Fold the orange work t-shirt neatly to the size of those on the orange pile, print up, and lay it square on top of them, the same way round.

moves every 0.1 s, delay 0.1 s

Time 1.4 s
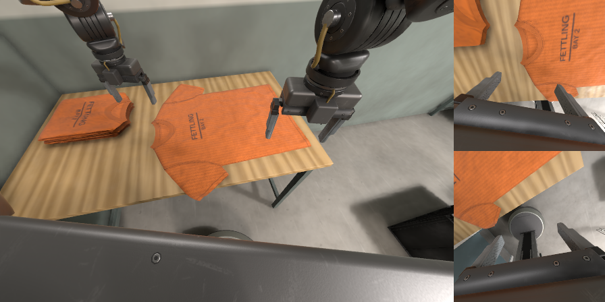C555 R538568309500600500600500490110e593474283 L424583361500600500600500490110e388500312 E505555

hold
E509498
E533493
E567486
E600479
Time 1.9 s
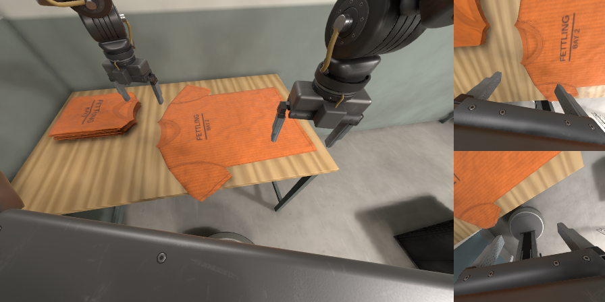C554 R543569305500600500599500483110e596474276 L433583366500600500599500483110e394500320 E509554

E622475
E629473
E621475
E598480
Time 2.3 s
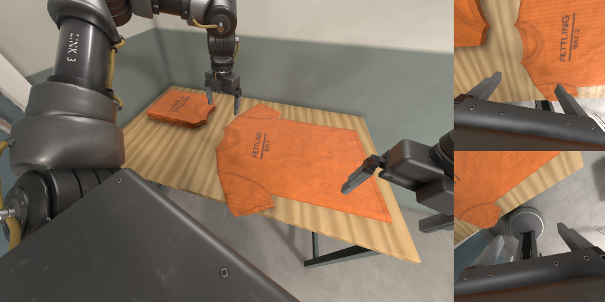C548 R573570273500600500578500437110e604476221 L506585379500600500578500437110e449502358 E539548

E564487
hold
hold
hold
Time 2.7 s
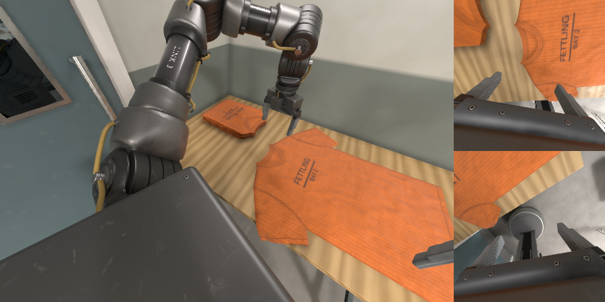C545 R581572250500600500557500418110e597477191 L547586371500600500557500418110e486503366 E555545

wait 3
E499500
E487502
E463506
E430512
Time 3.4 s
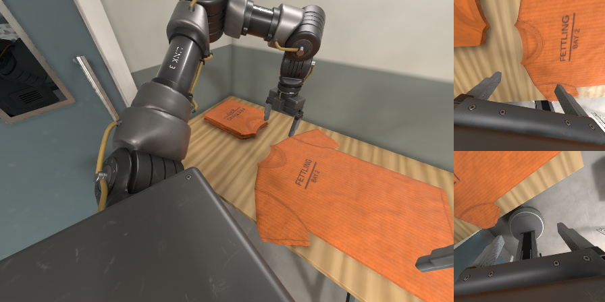C545 R581572250500600500558500418110e597477192 L546586371500600500558500418110e486503366 E554545

E398518
E372523
E358525
E358525
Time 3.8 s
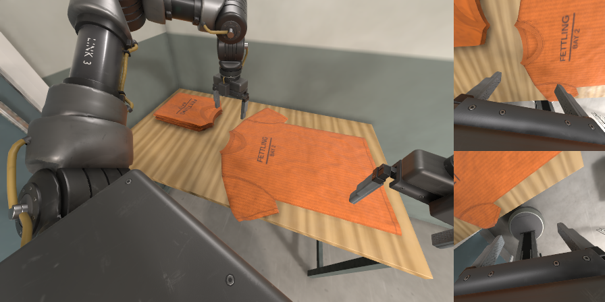C549 R568570280500600500584500445110e605476232 L491585380500600500584500445110e437502352 E533549

E371522
E395518
E428513
hold
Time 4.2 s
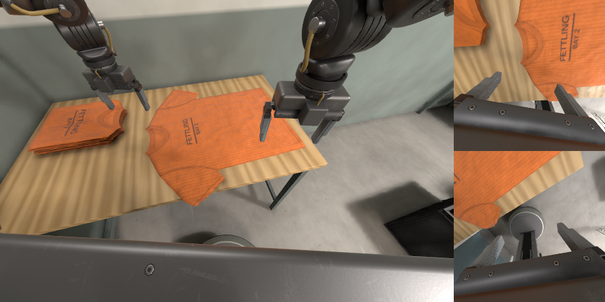C554 R530569312500600500600500500110e587474291 L412583353500600500600500500110e381500301 E500555

hold
hold
hold
hold
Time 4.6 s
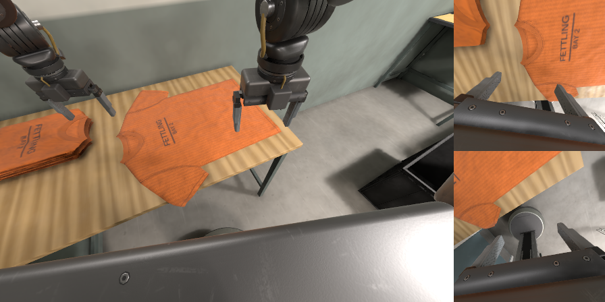C556 R520568316500600500599500513110e579474303 L397583341500600500599500513110e373500285 E492556

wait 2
B504500500
B517500500
B531500500
B538500500
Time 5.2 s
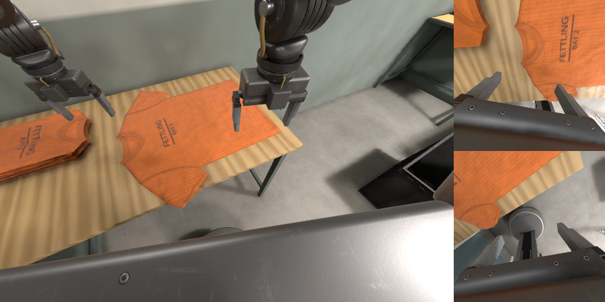C555 R520568316500600501599500513110e579474305 L396582342500600501599500513110e373500287 E492556

B533500500
B520500500
B507500505
B503500518
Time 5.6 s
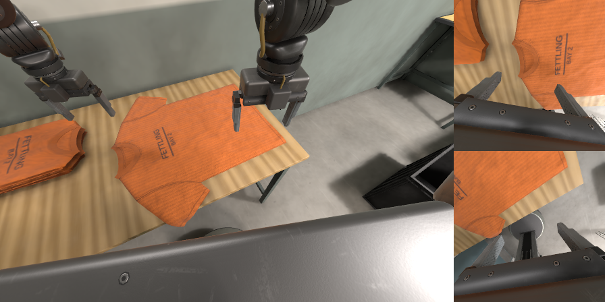C556 R520569315500600499599500513110e579473300 L397584340500600499599500513110e373499281 E492556

B506500535
L498500499 B509500550
R496503508 L496506506 B512501560
B514501566
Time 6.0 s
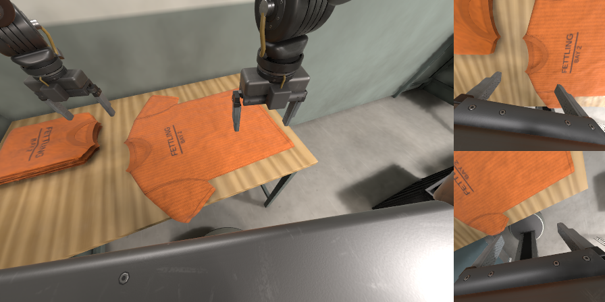C555 R519568316500600501599500513110e578474305 L396582342500600501599500513110e372500287 E492556

B514501566
L500497495 B512501560
B510501550
B507500536
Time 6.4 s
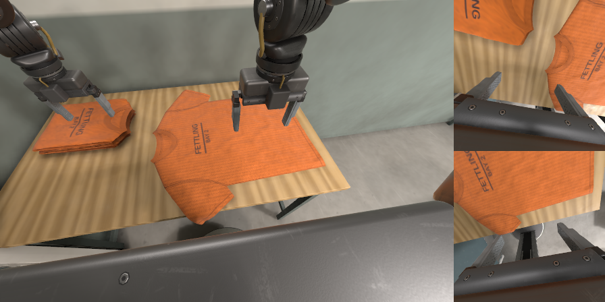C556 R519568316500600500599500513110e579474303 L396583341500600500599500513110e373500285 E492556

L502500503 B504500520
hold
R503500498 L503498499
hold
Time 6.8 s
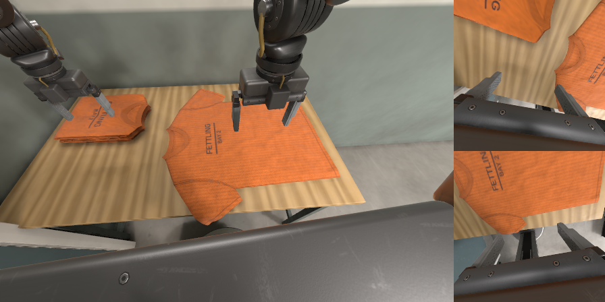C556 R519568316500600500599500513110e579473303 L396583341500600500599500513110e373500284 E492556

hold
R499500501 L499501501
hold
hold
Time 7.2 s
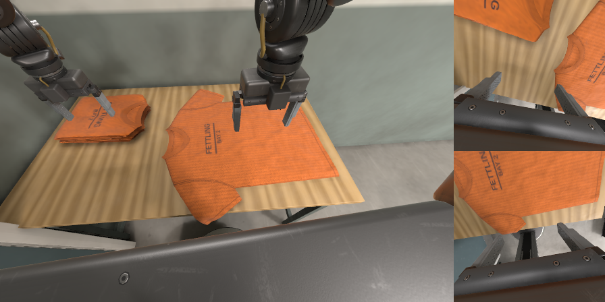C556 R520568316500600500599500513110e579474303 L396583341500600500599500513110e373500285 E492556

hold
R504502501500502500460 L503501499500502500460
R508506502500504500460 L505504498500504500460
R513510504500507500460 L508507498500507500460
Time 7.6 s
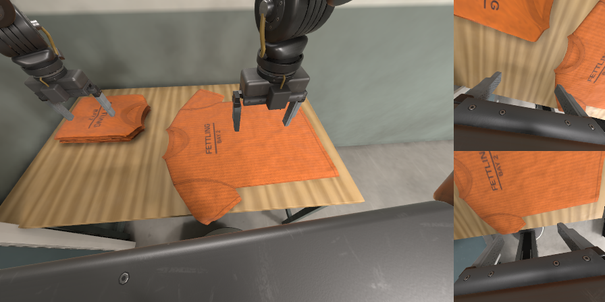C556 R520568316500600500599500512110e579474304 L397583341500600500599500512105e373500285 E492556

R516512506500509500460 L510509497500509500460
R521515507500512500460 L513511496500512500473
R525517508500514500500 L515513495500514500500
R528520509500516500500 L518515494500516500500
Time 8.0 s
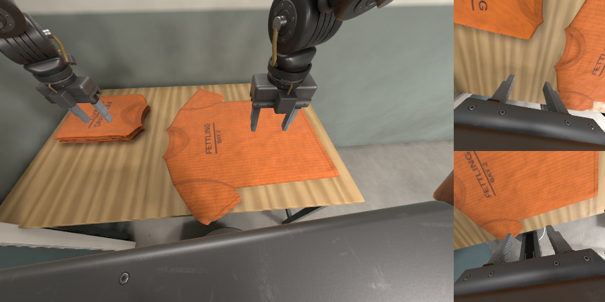C556 R527573318500600500600500500060e584477306 L401587340500600500600500499052e373501286 E492556

R530522510500517500500e522514506 L519517494500517500500
R532523510500518500500e523515505 L520517494500518500500
R531523510500518500500e527522509 L520517494500518500500
R531523510501518500500e530528511 L520517494500518500500e502513511
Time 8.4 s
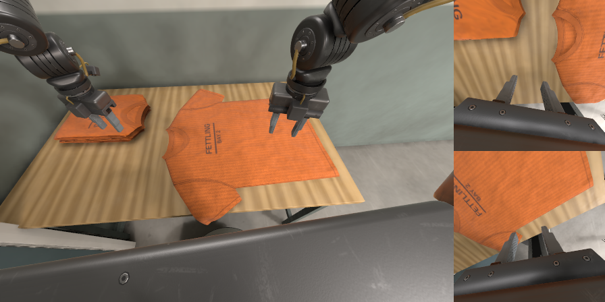C556 R539582322500600499597500476049e594483309 L408594337500600500597500475049e375503289 E492556

R532523510501517500500e529528508 L519517494500517499500
R532523510500517499500e530531507 L519517494500517499500
R531522510500518499500e530532505 L519516494500518500500
R531523510500518500500e529531502 L520517493500518500500
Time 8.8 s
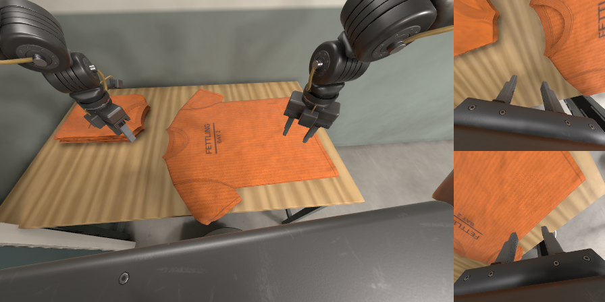C556 R552592326500600500588500452049e607495312 L416601335500600500588500452049e376508294 E492556

R532523511500518500500e530532500 L520517493500518500500
R532523510500518500500e528531497 L519517494500517500500
R531523510501518499500 L519517494500517500500
R531522510501517499500 L519517494500518500500
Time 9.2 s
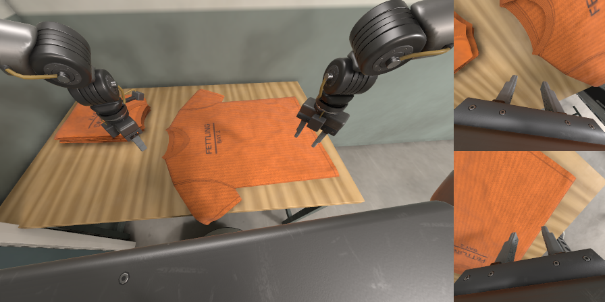C556 R565602330499600499572500430049e619509312 L424608332500600500572500431049e380510299 E492556

R531522510500517500500 L519517493500518500500
R531523510500518500500 L520517494500518500500
R531523510500518500500 L520517494500517500500
R531523510501518500500 L519517494500518500500
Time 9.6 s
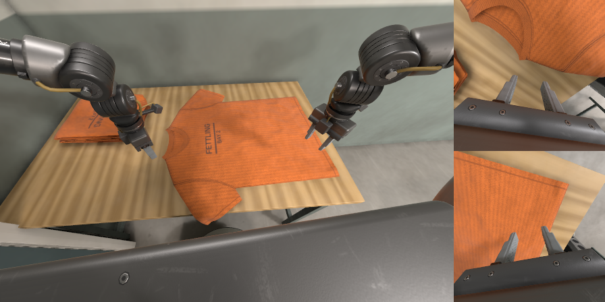C556 R580613335500600499549500413049e630521308 L434616329500600500549501413049e388515307 E492556

R531522510501517499500e517524490 L518516493499517499500
R529521509500516499500 L518515494500516499500
R526519509500515500500 L516514495500515500500
R522516507500513500500 L513513496500513500500
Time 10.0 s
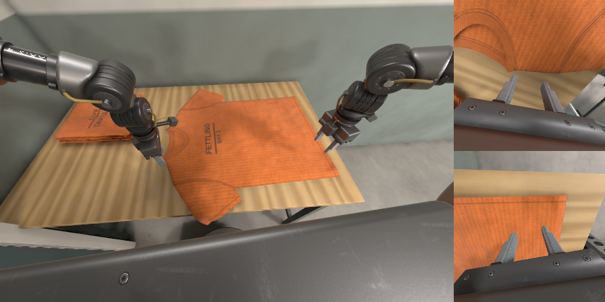C556 R591621339500600500529500404049e635528304 L441622327500600500529500404049e392519310 E492556

R518513506501510500500 L511510496500510500500
R513510504501508500500 L508507497500508500500e510502505
R510507503500506500500 L506505498500506500500
L503503499
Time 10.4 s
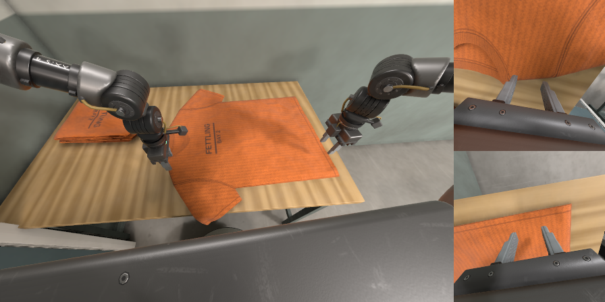C556 R599627341499600500513500401049e638533302 L446627325500600500513500401049e397522314 E492556

hold
L500500500
hold
R500500500
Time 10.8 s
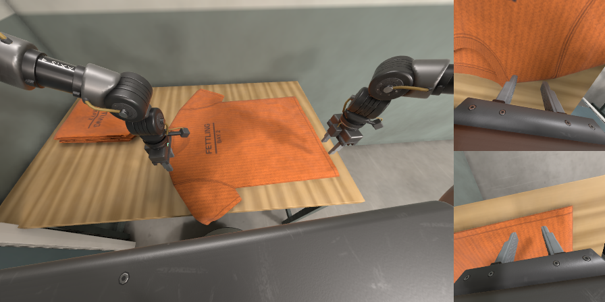C556 R601628342499600500511500401049e639533301 L446628325500600500511500401049e398522314 E492556

R501502500 L500502500
R500506500 L500506500
R500510501e499508503 L500510500
R500513502501500499500e500511503 L500513500
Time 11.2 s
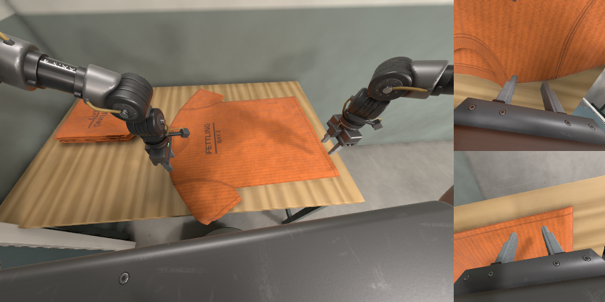C556 R601629342500600500511500401049e638534302 L446629325500600500511500401049e398523315 E492556

R501514502e501512502 L501514500
R500514501e499511503 L501515500
R500513500e501510501 L500514500
R500511500e499507502 L500512500
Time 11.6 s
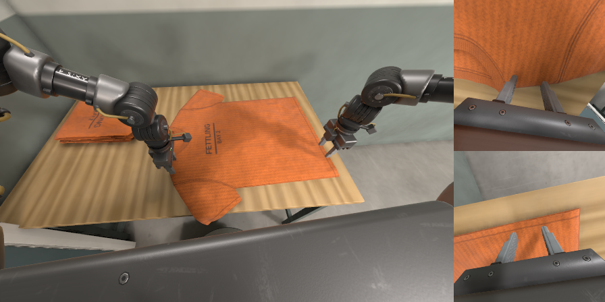C556 R601635342500600500511500401049e638539303 L447635325500600500511500401049e399528316 E492556

R500507501 L500507500
R500504500
L500500500
hold
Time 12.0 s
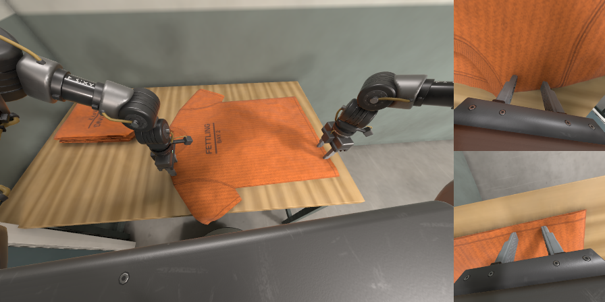C556 R601638342500600500511500401049e638540304 L447638325500600500511500401049e400530317 E492556

hold
hold
R500501500 L500501500
R500502500 L500502500
R500502500 L500503500
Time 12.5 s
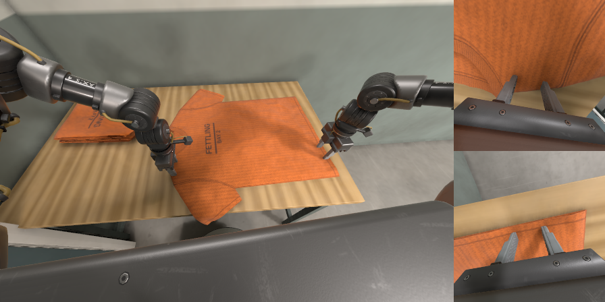C556 R601638342500600500511500401049e638540304 L447638325500600500511500401049e400530317 E492556

R500502500 L500502500
R500503500 L500502500
R500503500 L500503500
R500502500 L500503500
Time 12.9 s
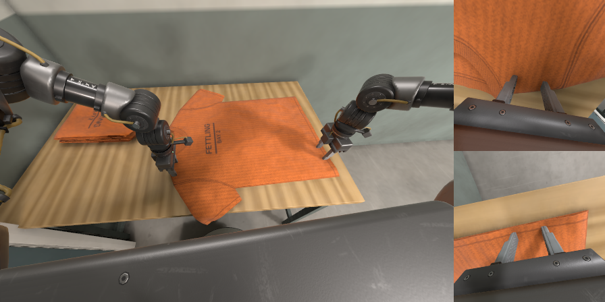C556 R601640343500600500511500401049e638541304 L447639325500600500511500401049e400531317 E492556

R500502500 L500502500
L500502500
R500502500
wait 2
R500502500500500500497 L500502500500501500497
hold
R500503500
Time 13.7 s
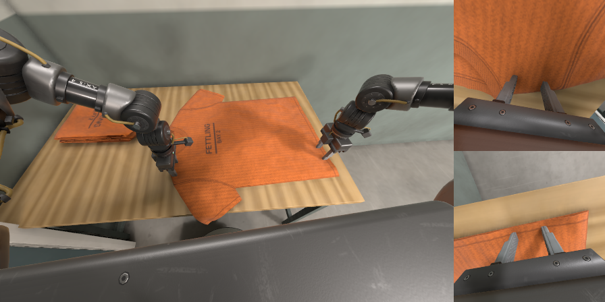C556 R601640343500600500511500401049e638541304 L447640325500600500510500401049e400532318 E492556

R500503500500500500497 L499503500500500500497
hold
R500502500500501500497 L499502500499500500497
hold
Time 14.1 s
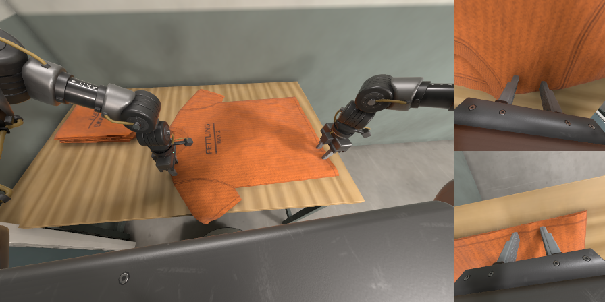C556 R601640343501600501511500401044e638541305 L447640326500600501510501401043e400532318 E492556

R500503500500500500497 L500503500500500500497
hold
R501502500500500500497 L500502499500500500497
R501503500
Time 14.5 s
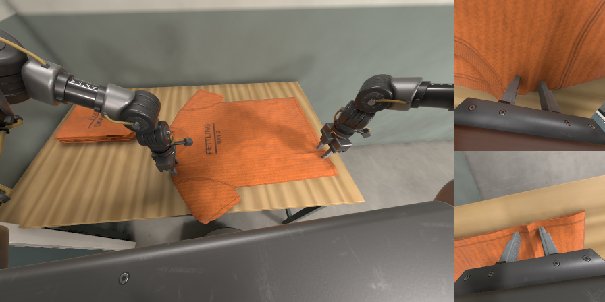C556 R601640343501600501510501401038e638541305 L447640326500600501510501400038e400532318 E492556

R501503500500500500497 L499503500499499500497
hold
R500503500500500500497 L499503500499500500497
hold
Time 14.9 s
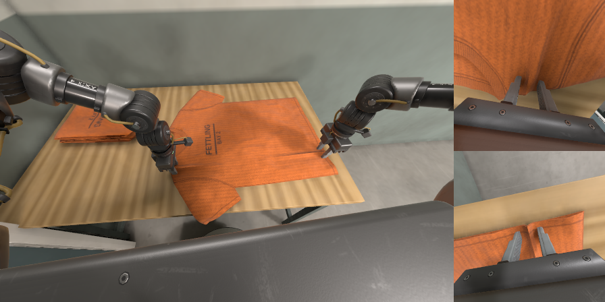C556 R601640343500600501511501401030e638541305 L447640326501600500511500401030e399532318 E492556

R500502500500500500497 L499503500500500501497
hold
R501503500500500500497 L500502499500500500497
hold
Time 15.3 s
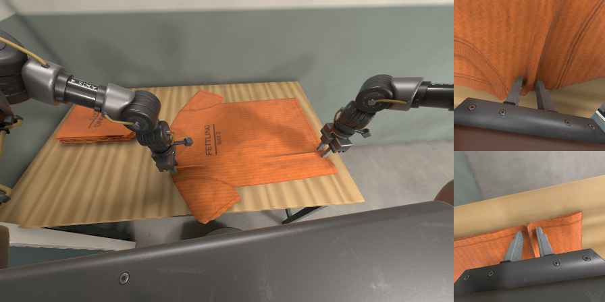C556 R601640343500600501511501401028e638541304 L447640326500600501510501401028e400532318 E492556

R501503499500500500497 L499503500499500500497
hold
R501503500500500500497 L500503500500500501497
hold
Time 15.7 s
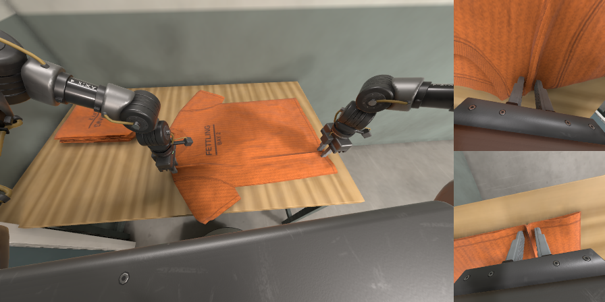C556 R601640343500600501511501401020e638541304 L447640326500600500510500401020e400532318 E492556

R500503500499500500497 L499503500499500500497
hold
R500503500500500500497 L500503500500500500497
hold
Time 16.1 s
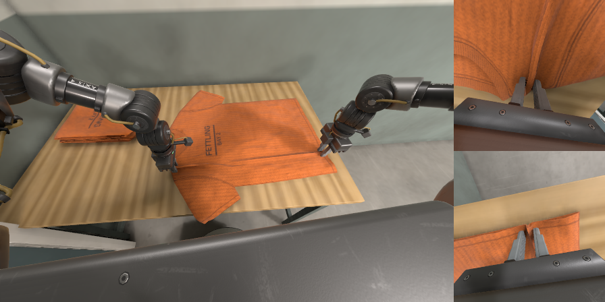C556 R601640343500600500511500401018e638541305 L447640326500600500510500401017e399532318 E492556

R501502500500500500497 L500503499500500500497
R501503500
R501503500500501500497 L499502500499500500497
hold
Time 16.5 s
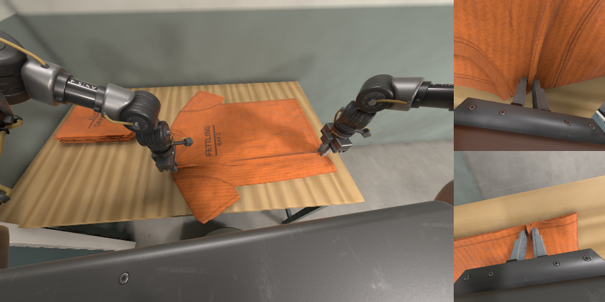C556 R601640343500600501511501401013e638541304 L447640325500600501510501401013e399532318 E492556

R500503500500500500497 L499503500499500500497
hold
R500503500499500500497 L500503500500500501497
hold
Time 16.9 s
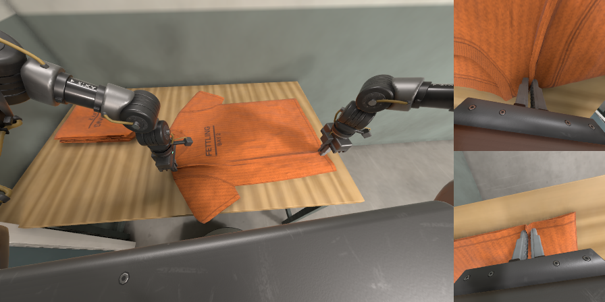C556 R601640343500600501510501401007e638541304 L447640326501600500510500400006e399532317 E492556

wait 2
L499503500
R501503500500500500507 L499503500499499500507
hold
L499503500500500500507
